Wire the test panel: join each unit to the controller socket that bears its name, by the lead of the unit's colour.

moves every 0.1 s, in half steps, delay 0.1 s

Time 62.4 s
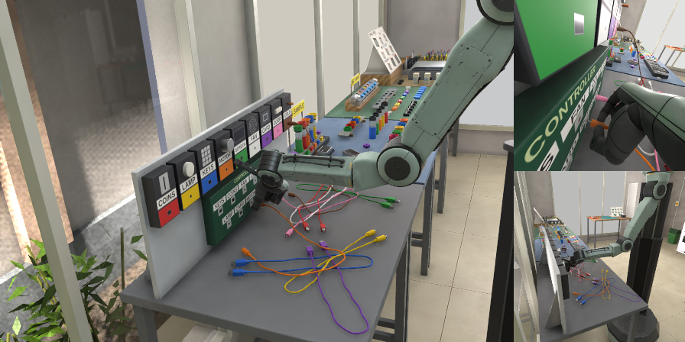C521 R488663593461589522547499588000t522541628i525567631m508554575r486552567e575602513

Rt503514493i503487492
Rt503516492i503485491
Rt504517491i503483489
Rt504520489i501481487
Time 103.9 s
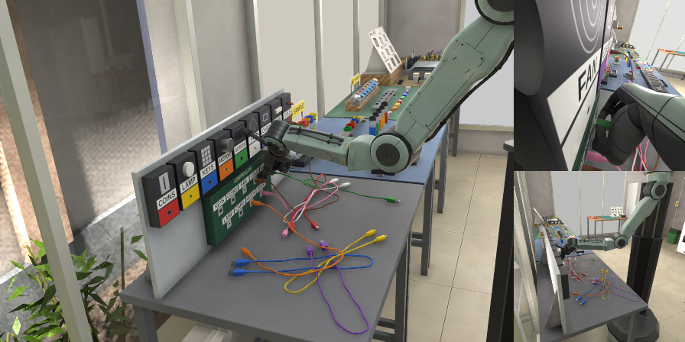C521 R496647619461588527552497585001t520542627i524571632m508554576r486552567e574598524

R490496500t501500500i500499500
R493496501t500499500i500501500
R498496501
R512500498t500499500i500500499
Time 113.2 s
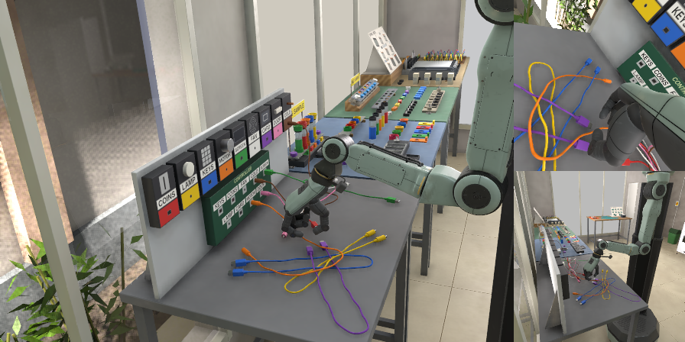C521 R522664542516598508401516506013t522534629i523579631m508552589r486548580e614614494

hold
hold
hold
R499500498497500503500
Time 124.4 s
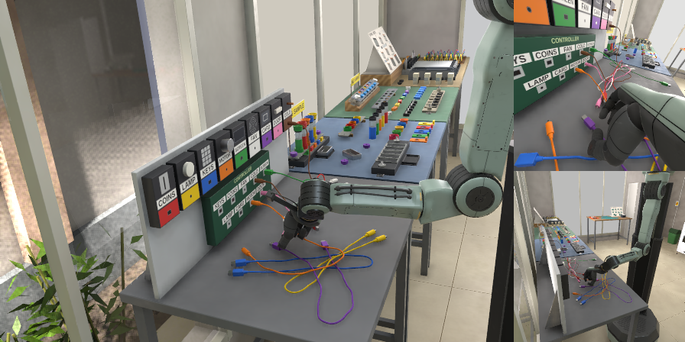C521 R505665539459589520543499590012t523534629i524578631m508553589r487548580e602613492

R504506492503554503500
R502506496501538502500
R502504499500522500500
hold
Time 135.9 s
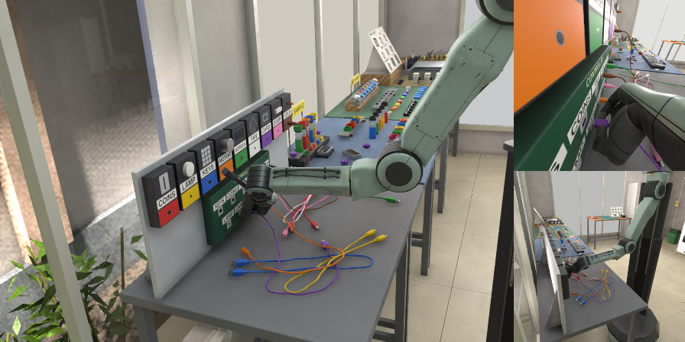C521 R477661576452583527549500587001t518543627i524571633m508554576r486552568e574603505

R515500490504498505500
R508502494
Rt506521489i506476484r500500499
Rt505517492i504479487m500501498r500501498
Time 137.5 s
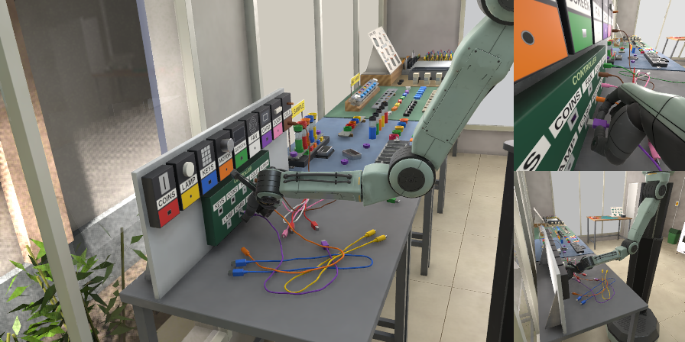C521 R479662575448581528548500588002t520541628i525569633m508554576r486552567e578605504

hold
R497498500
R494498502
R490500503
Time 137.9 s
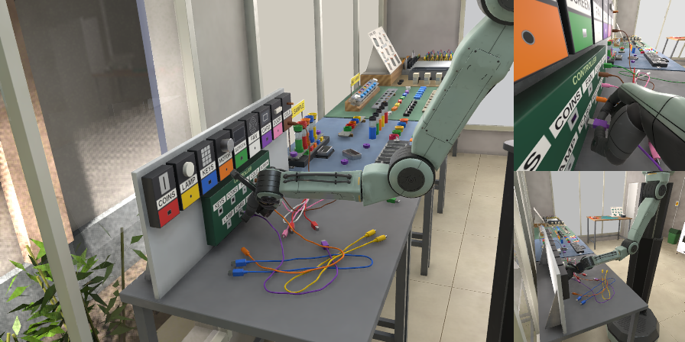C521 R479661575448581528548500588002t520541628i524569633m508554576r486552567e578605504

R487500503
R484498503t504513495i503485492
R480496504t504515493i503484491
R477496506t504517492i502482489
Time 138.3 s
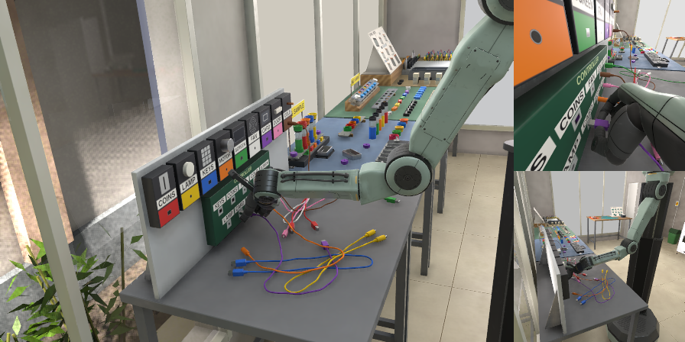C521 R478662576448581528548500588002t520541628i526569632m508554576r486552567e576604505

R479498507t505519491i500480487
R487498506t506520490i501478486
R491498505t506521489i503477485
R494502502i504478486
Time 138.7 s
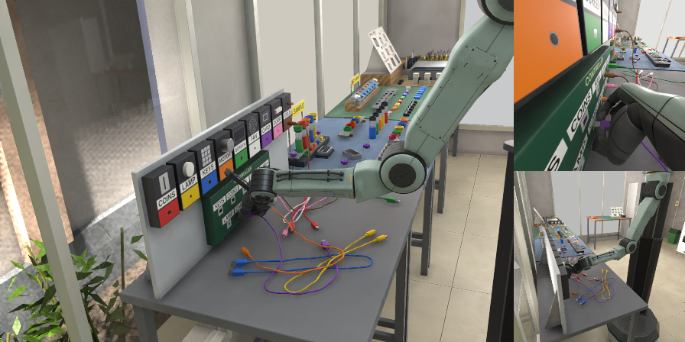C521 R475661577448581528548500588001t519541628i525568632m508554576r486552567e574603505

hold
hold
R493500501
hold
hold
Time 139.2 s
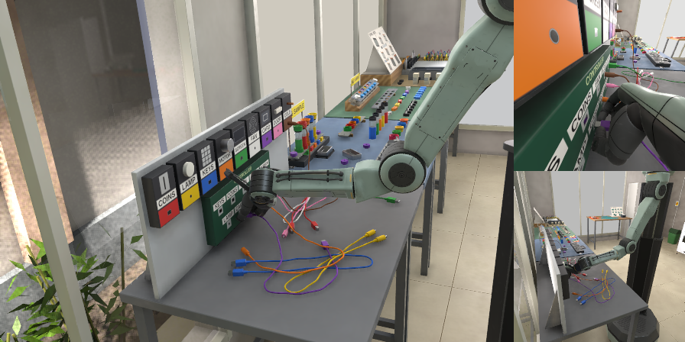C521 R475662577448581528548500588001t518541628i525568632m508554576r486552567e573603505

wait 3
R491498502t506518492i504482489
R490498503t505515494i503484491
R488500505t505513495i503486493
R486500509t505511496i502487494
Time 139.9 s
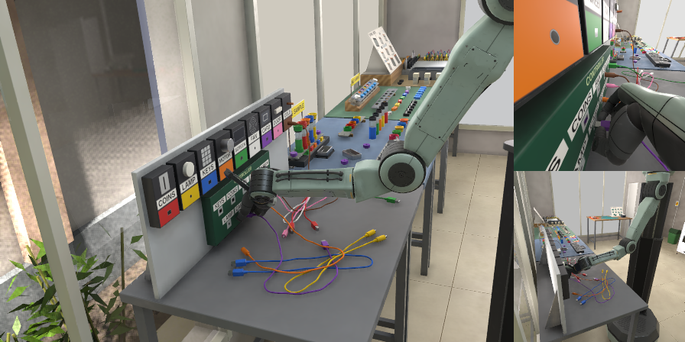C521 R475661577448581528548500588001t518541628i525568632m508554576r486552567e573602506

Rt504509496i501491495
Rt503508496i501492496
Ri501493497
Rt502508497
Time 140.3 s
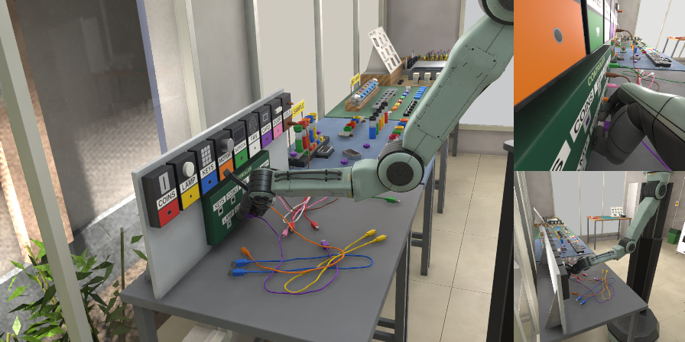C521 R475662577448581528548500588000t521541629i525566630m508554576r486552567e572602506

hold
Ri501494498
Rt502508497
hold
hold
hold
hold
hold
Rt502507497
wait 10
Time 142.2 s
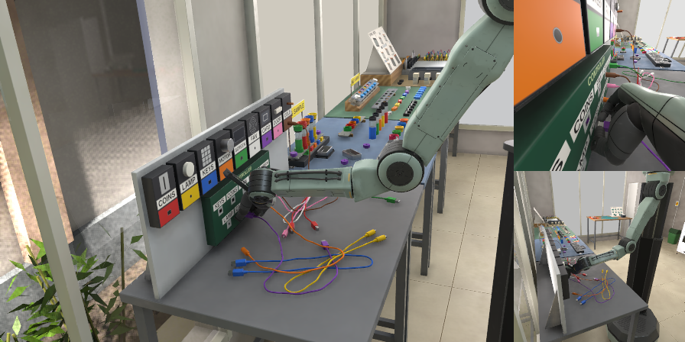C521 R475662577448581529548500588000t521540629i525565630m508554576r486552567e572602506

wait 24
Rt503511495i502491495m500500501r500500501
Rt503516493i502487493
hold
Ri500487493
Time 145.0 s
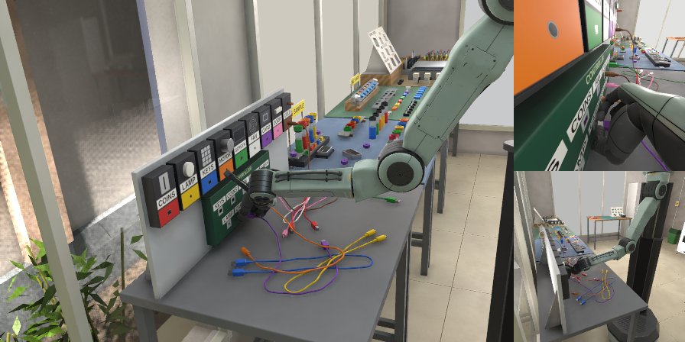C521 R477663577449581529549500587000t519542628i531563629m508554577r486552568e573603506

Ri496490495m500500499
Rt506515493i498489494
hold
R494500499
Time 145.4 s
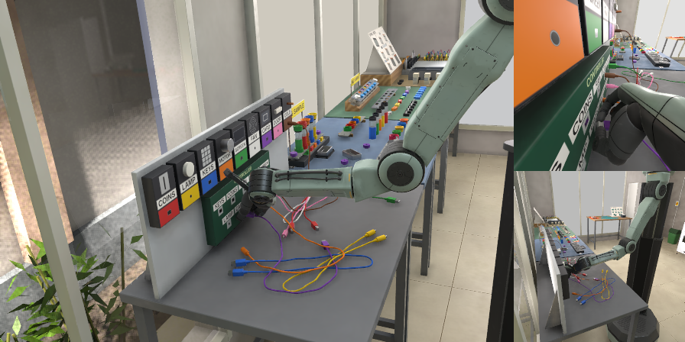C521 R474661577448580529548500588000t518541629i525564629m508554576r486552568e572602506

R506502495
R522502489
R539500481t504512494i502490494r500500499
R548496476t503508497i501494497
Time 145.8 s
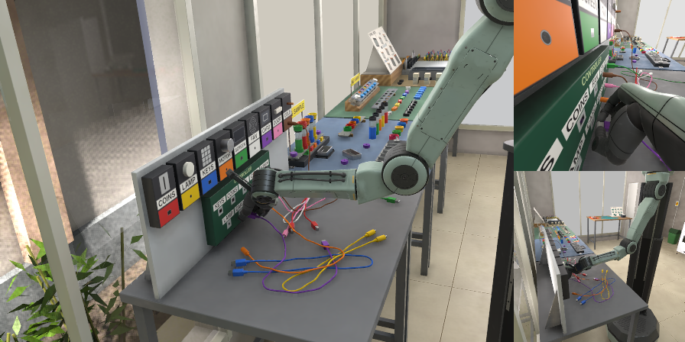C521 R479661575448581528548500588000t519541629i525565630m508554576r486552568e578605504

R550490472i501493496
R543474464499504498500t504510495i502491495
R538458455498506494500t504512494i502490494
R535454445496508493500t503513494i502489493
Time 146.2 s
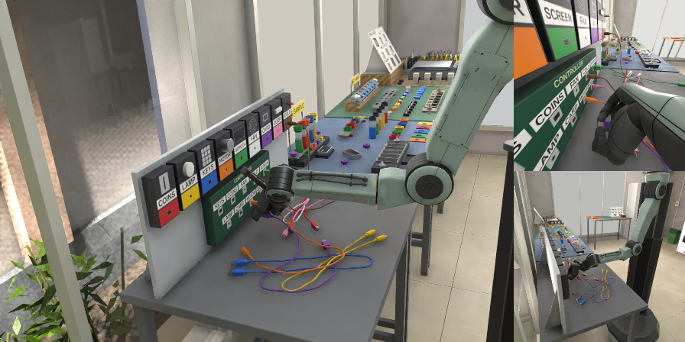C521 R488657568449581529549500587000t519541629i525565630m508554576r486552567e587609500

R533464439495510491500t503514494i502487493
R525504446495512491500t504516493i503486492
R519550454494512492500t504515493
R510578465495510494500t505514494i500489493
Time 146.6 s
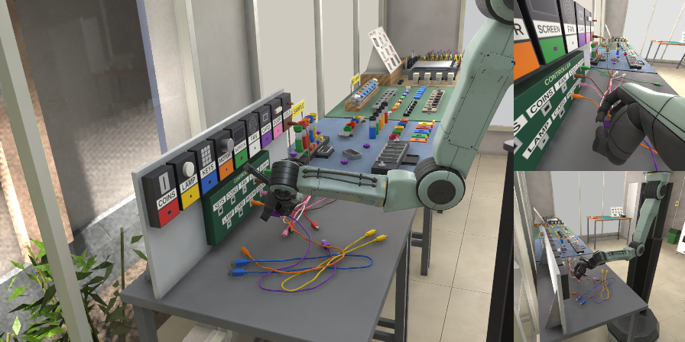C521 R495654556456585530556500583000t518542629i527564630m508554576r486552567e591610496

R505584475495508494500t505514493i502488492
R503570485t505515493i503487492
R502548493499502498500
R500526497499502498500
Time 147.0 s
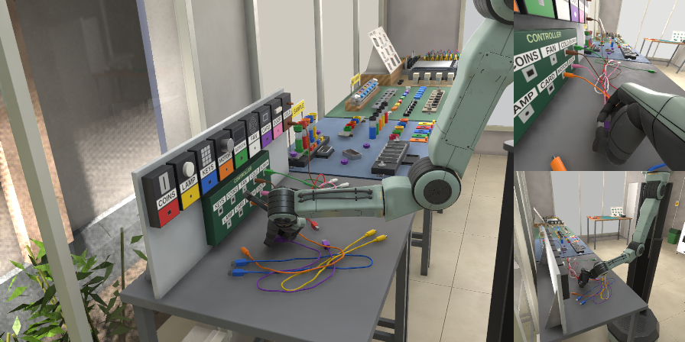C521 R496671551461587529560500580000t518541629i525564630m508554576r486552567e588609495

R500512500t505514494i503488493
Rt504512495i502489494
R502504499t506514494
Rt506515493i503488493
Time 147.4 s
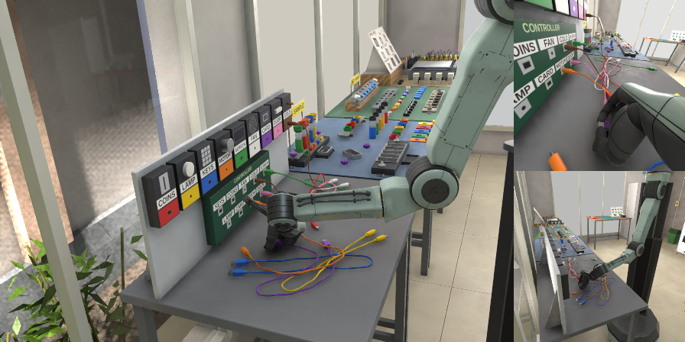C521 R496673551461587529560500580000t518541628i525565630m508554576r486552567e587609495

Rt506516492i503487492
Rt505516493
Rt505515493i503487493r500500501
Rt504508496i501495496m500499504r500499504
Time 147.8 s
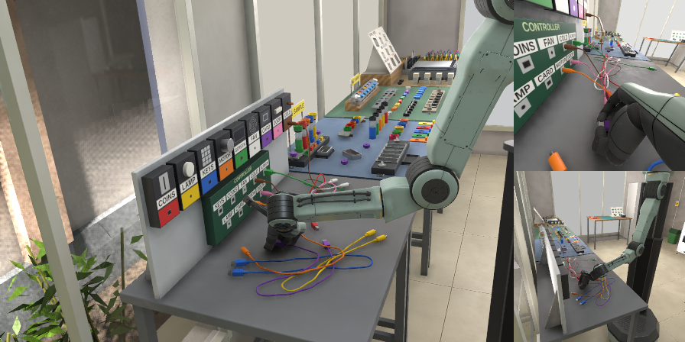C521 R496673551461587529560500580000t519542628i525565630m508554576r486552567e587609495

Rt503498500i499507500m500498509r500497509
Rt503492502i498513500m500500507r500499508
Rt502491502i498512500m499500509r500499507
Rt501494500i499510500m499500508r500499505
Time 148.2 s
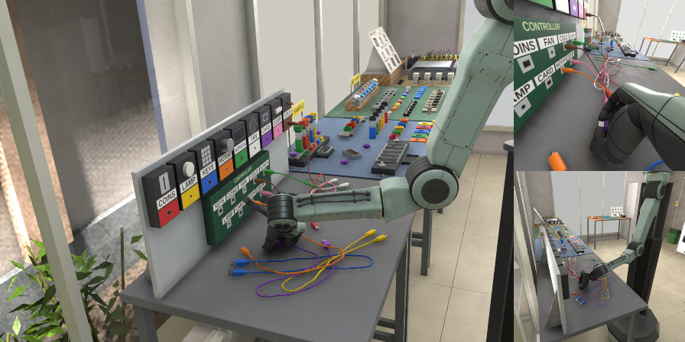C521 R496673551461587529560500580010t522535629i523577630m508553585r486549576e586609495

Rm500499506r500500504
Rt500500499m500501505r500500503
Rt500501500i500500501m500501504
Ri500498500r500499500
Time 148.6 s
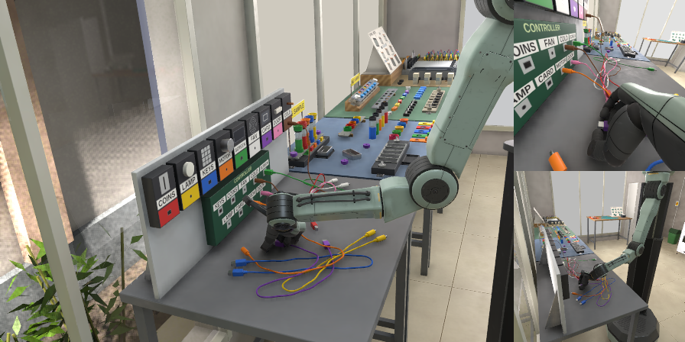C521 R496673551462588529560500580014t522533628i523582630m508552589r486549581e586609495

R501506502i500497500r500500499
hold
R503506500
R506508498
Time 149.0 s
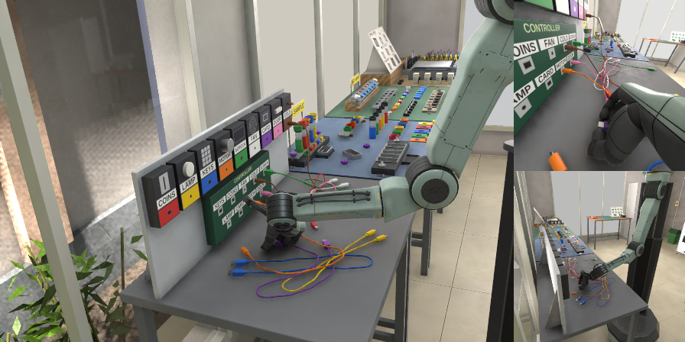C521 R496673551462588529560500580012t522534629i523579630m508552590r486549580e586609495

R509510495
hold
hold
hold
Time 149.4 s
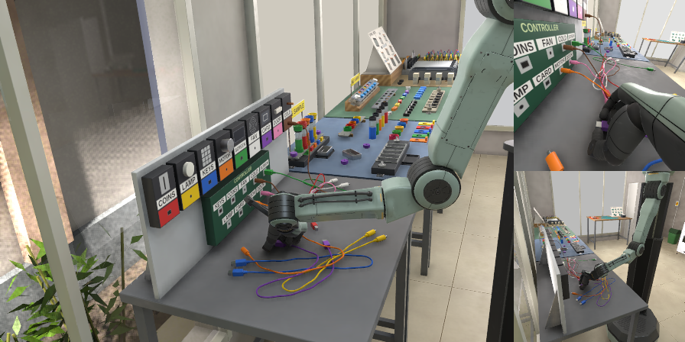C521 R497673550462588529560500580012t522534629i523579630m508552590r486549580e587609495

hold
hold
R503506500t500497500i500503500
R503502500
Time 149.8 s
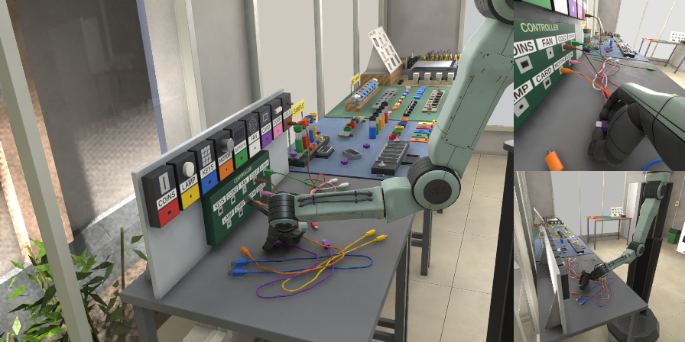C521 R498673550462588529560500580012t522534629i523579630m508552590r486549580e587609495

R504496499m500501502
R506492498
R509492495m500501500
R514494491m500500498
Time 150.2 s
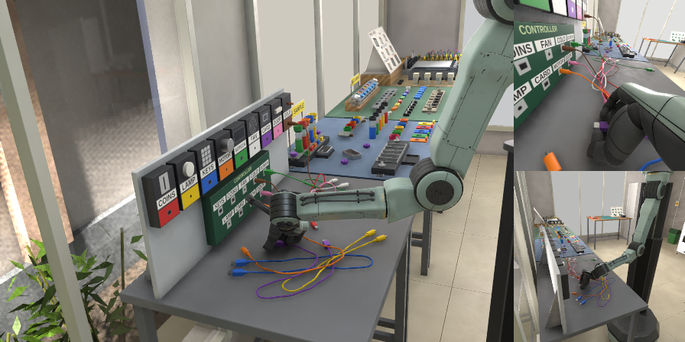C521 R499672550461588529560500580017t522531629i523582630m508553592r486549580e589610495

R515500490
R514504491
R509508495
R506512498
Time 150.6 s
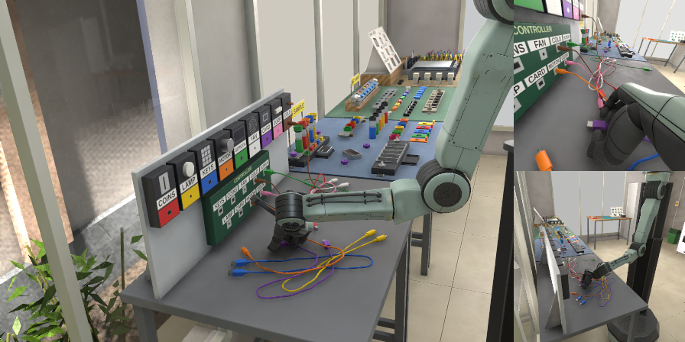C521 R502672548461587529560500580017t522531629i523582630m508553590r486549580e593611494

R503512497
R502508499
hold
hold
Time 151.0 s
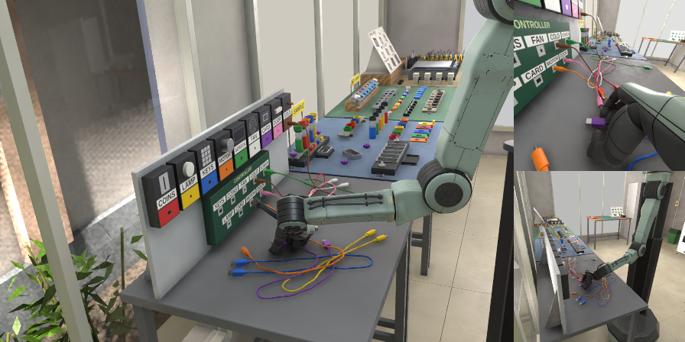C521 R502674548461587529560500580017t523531628i523582630m508553590r486549580e593611494

hold
hold
R503502503t500502500i500498500
R505502506t499505500i500495500
hold
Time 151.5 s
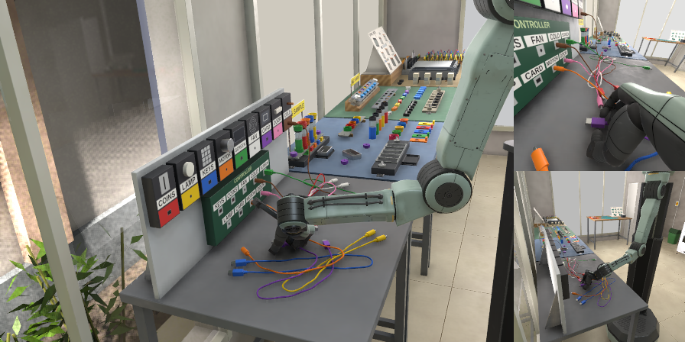C521 R502674548461587529560500580016t523532628i523581630m508553590r486549580e593611494

Ri500496500
Ri501495500
hold
Rt500502500i501495500
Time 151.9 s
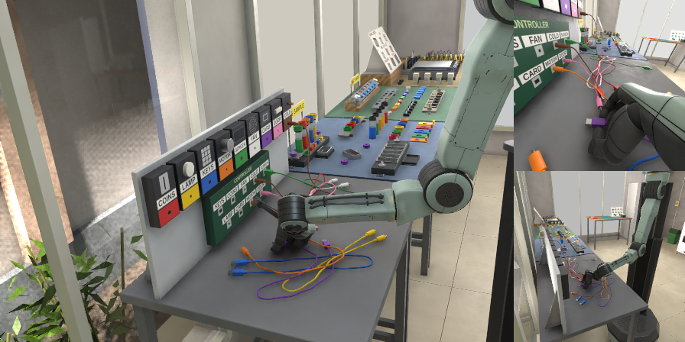C521 R503674548461587529560500580009t523536628i524575630m508553590r486549580e593611494

Rt500503500i500495500
Ri500495500
Rt500504499i501496498m500500499r500500499
Rt501511495i502489494m500499496r500500496
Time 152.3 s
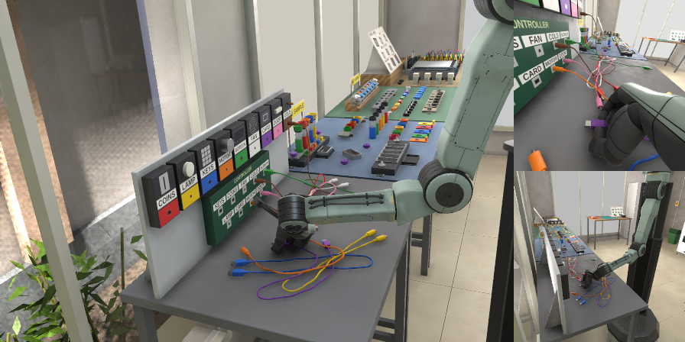C521 R503674548461587529560500580005t523538629i524571631m508553590r486549580e593611494

Rt501518491i503483490
Rt501517492i503484491m500500496r500500496
Rt501515493i501486492m500500496r500500497
Rt501513495i498488494m500500496r500500497
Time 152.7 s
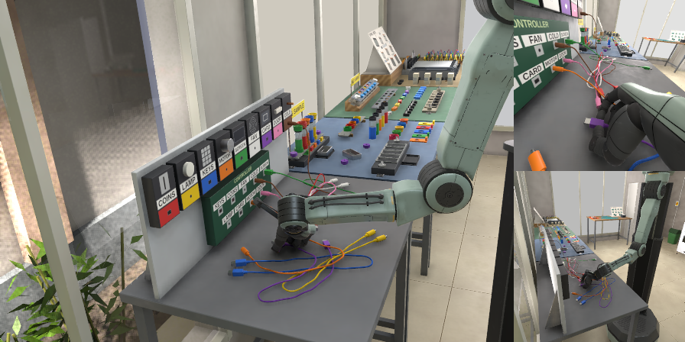C521 R503674548461587529560500580002t523540628i528569630m508552585r486549575e593611494

Rt501509496i499491495m500500496r500501497
Rt501511495i502489494m500500496r500501497
Rt501513494i502487493m500500496r500501497
Rt501515493i503486491m500500497r500501497
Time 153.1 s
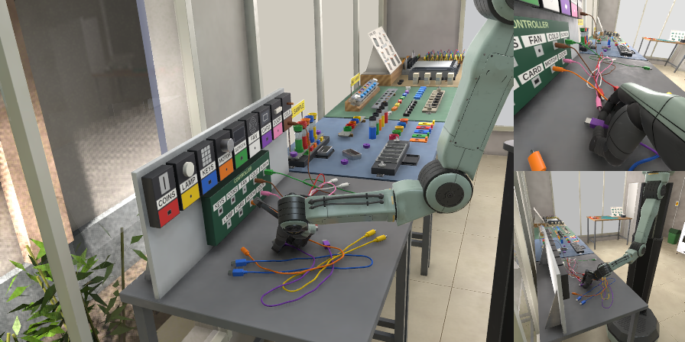C521 R503674549461587529560500580002t523539628i525569631m508552579r486550571e593611494

Rt501516493i503485491m500501497r500501497
Rt502517491i503483489r500501498
R500496500i502483490m500501499r500501499
R500488500
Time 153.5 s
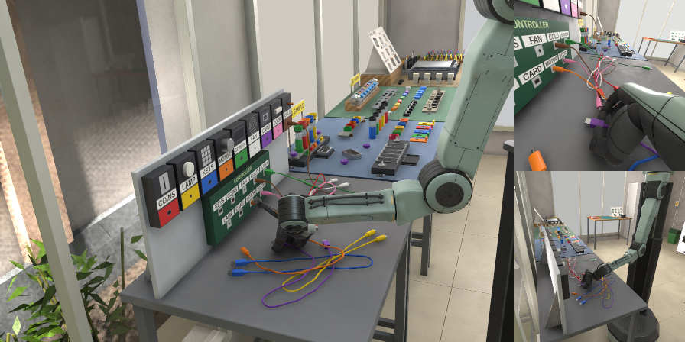C521 R503674548461587529560500580003t522539628i524569631m508553576r486551568e594611494

R498472501t501516492i503484490
R500458503t501512495i503488493m500501499r500501499
R495438507500498500500t500507497i501492496
R490424516500496497500i498493496
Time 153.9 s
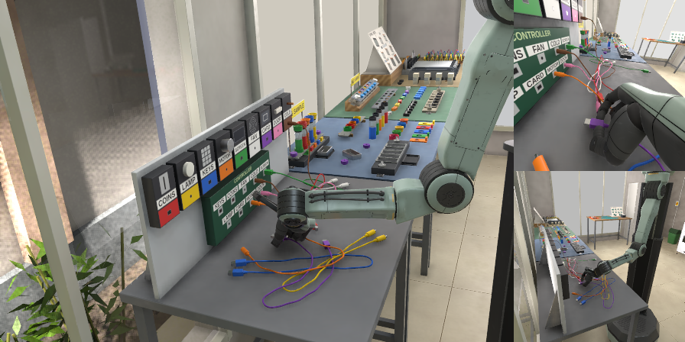C521 R503668549461587529560500580003t522540628i528569631m508554576r486552567e594611494

R481418531499494496500t501509496i500491495
R474424544499494496500t501511495i501489494
R466458556501494494500t502513494i502487492m500500501r500500501
R460498564501494494500t502515493i502486491
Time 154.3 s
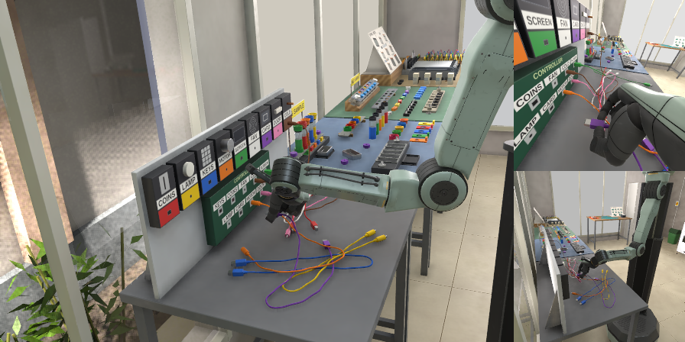C521 R499651555462589527557499582003t521539628i525569631m508555575r486552567e591610496

R460534564499494496500t502517492i502484490
R463556556499494496500i503483489
R466552544500494497500t502517491
R467534529
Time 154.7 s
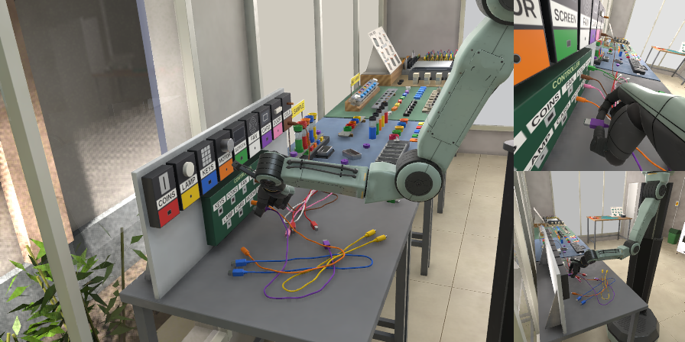C521 R490658570465591524552497585003t521540628i525569631m508555576r486552567e578605503

R476518518
R485508507
R491502502t503516492i503484490
R497502500t502511495i502488493m500500499r500500499
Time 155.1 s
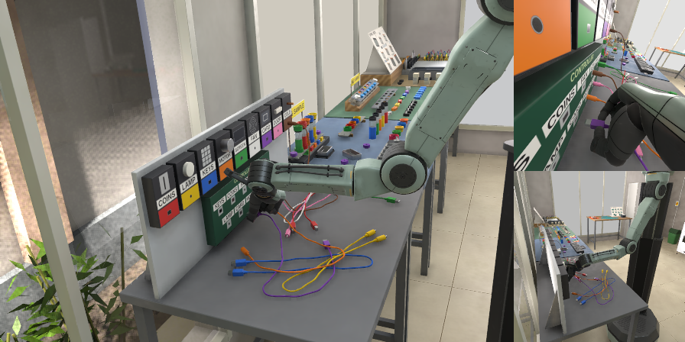C521 R485661573465591524552497586003t521539628i524569631m508555576r486552567e574603505

Rt501507497i500492495
hold
hold
hold
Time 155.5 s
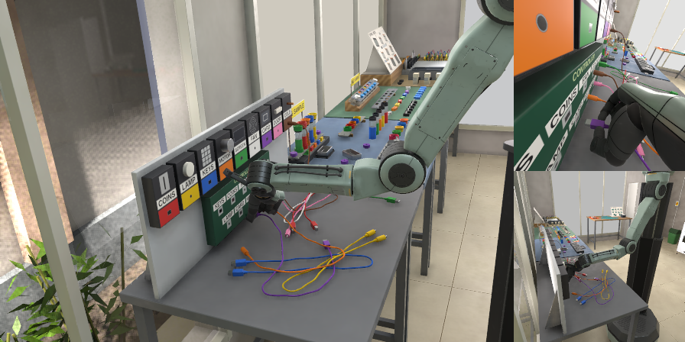C521 R485662573465590524552497586004t521539628i524569631m508555575r486552567e574603505

R498500501503500503500
R495500504505502506500
R491502505505502506500
R488502507504502507500
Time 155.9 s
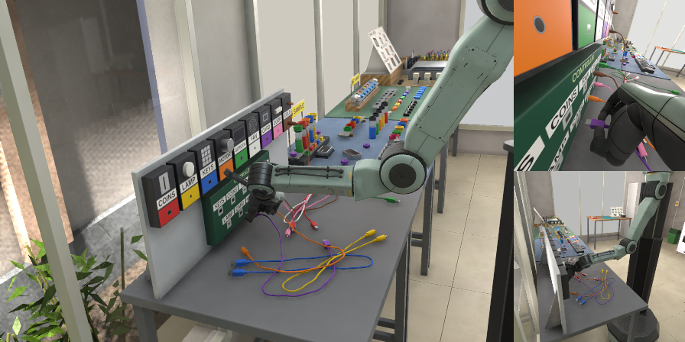C521 R483662574462589527553497585004t521539628i524569631m508555575r486552567e573603505

R488502507502502506500
R488500507503502503500
R488498505
R491498502
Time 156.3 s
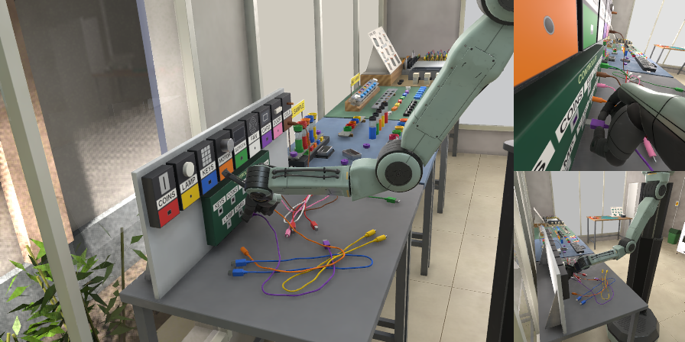C521 R481662576460587529554497584004t521539628i524569631m508555575r486552567e572602506

R494500502t501509496i502491495m500500501r500499501
Rt501511495i502489494
Rt502512494i503488493
Rt503514494i503486492
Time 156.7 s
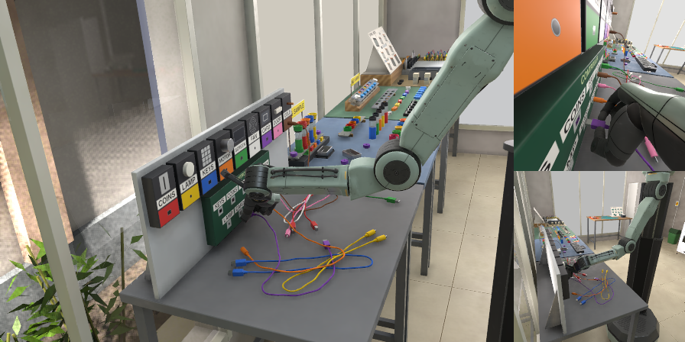C521 R480662576460587529554497584003t520539628i524569630m508555576r486551567e571601506

Rt503516493i503485491
R496498501t504517492i502483490
Rt504517492
Ri504483489
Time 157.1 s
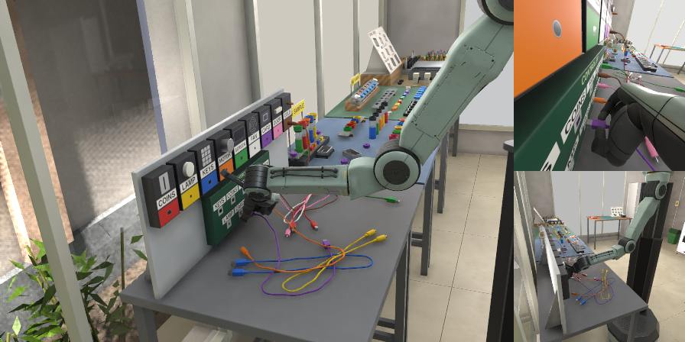C521 R480662576460587529554497584003t519540628i524569631m508555576r486551567e571601506

R500500500
R506500498
R511500494t504516493i504484490
R515502493t503512495i503488493m500500499r500501499
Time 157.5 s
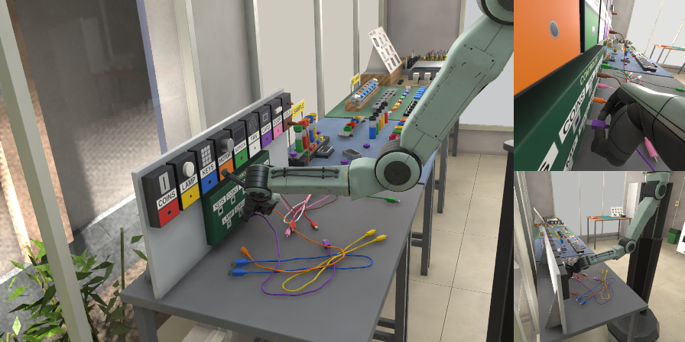C521 R481662576460587529554497584003t520539628i524569631m508555576r486551567e571602506

R513500494t502507497i502491495
hold
Ri501492495
hold
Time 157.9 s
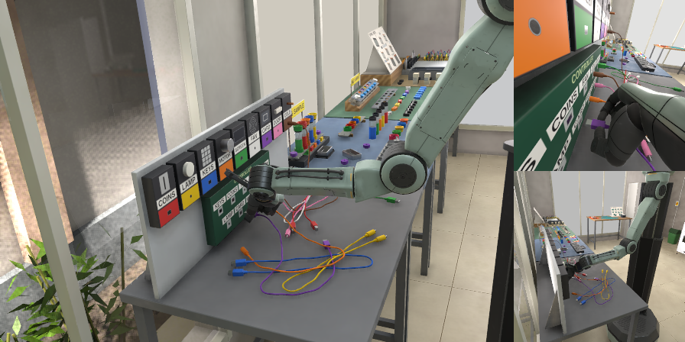C521 R483662575460587529554497584003t520539628i525569631m508555575r486552567e574603505

hold
hold
hold
R498502501
R495504504500498500500
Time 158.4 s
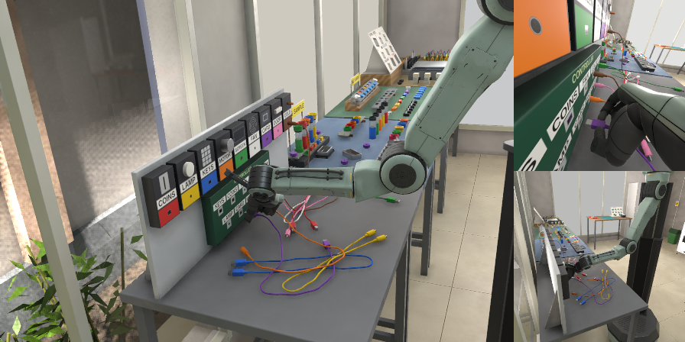C521 R483662575460587529554497584004t520539628i525569630m508555575r486552567e574603505

R492502506501498502500
R489502506
R489500506
R491500505
